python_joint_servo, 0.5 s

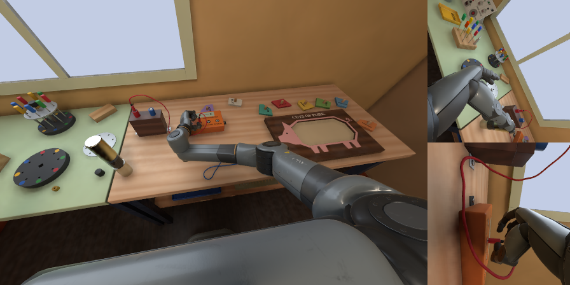R joints 51 12 -78 66 -23 -82 49, 666 -11 74, 50 -72 -49, 87 42 27, 13, tips 17 26 108, 26 66 109, 6 44 75, -13 40 66. L joints -39 31 71 118 -80 69 -115, 322 515 357, 77 -61 -18, -50 -76 41, 96, tips 17 13 122, 29 -106 124, 6 -107 125, -18 -107 121. Torso joints 757. Base. Head -9 53. Camera 123 -11 601, 59 -9 -80, -16 -99 0
right.servo_j([0.899, 0.217, -1.359, 1.160, -0.397, -1.430, 0.857])
right.gripper.move(0.013)
right.move_thumb(0.017, 0.026, 0.108)
right.move_index(0.026, 0.066, 0.109)
right.move_middle(0.006, 0.044, 0.075)
right.move_ring(-0.013, 0.040, 0.066)
left.servo_j([-0.674, 0.543, 1.237, 2.057, -1.391, 1.201, -2.012])
left.gripper.move(0.096)
left.move_thumb(0.017, 0.013, 0.122)
left.move_index(0.029, -0.106, 0.124)
left.move_middle(0.006, -0.107, 0.125)
left.move_ring(-0.018, -0.107, 0.121)
torso.move(0.757)
base.move(0.000, 0.000, 0.000)
head.move(-0.157, 0.932)

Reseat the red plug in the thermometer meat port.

right.servo_j([0.895, 0.248, -1.352, 1.150, -0.399, -1.388, 0.866])
left.servo_j([-0.675, 0.543, 1.237, 2.058, -1.391, 1.200, -2.011])
